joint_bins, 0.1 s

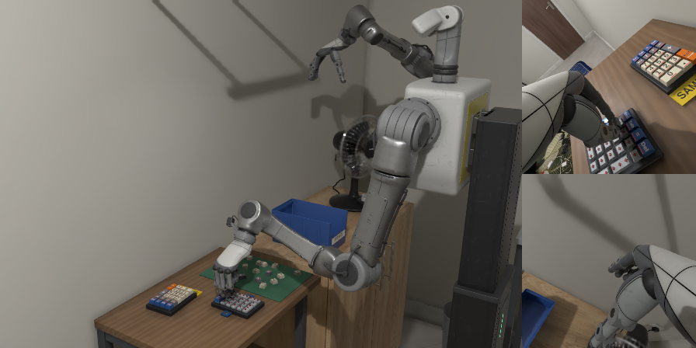R joints 76 77 -35 135 83 -101 76, 536 -256 1382, 0 0 -100, 100 -6 0, 104, tips 9 -10 133, 25 112 135, 7 113 135, -11 113 131. L joints 6 10 -7 99 -27 -104 88, 496 401 853, 0 -1 -100, -6 -100 1, 3, tips 16 -36 135, 17 -64 136, 7 -47 73, -11 -45 65. Torso joints 860. Base. Camera -365 1536 1647, 52 -80 -30, -83 -55 1

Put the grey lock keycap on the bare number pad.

128 128 128 128 128 128 128 255 128 128 128 128 128 128 128 128 128 128 128 128 128 128 128 128 128 129 129 0 128 128 128 128 128 128 128 128 128 128 128 128 128 128 128 128
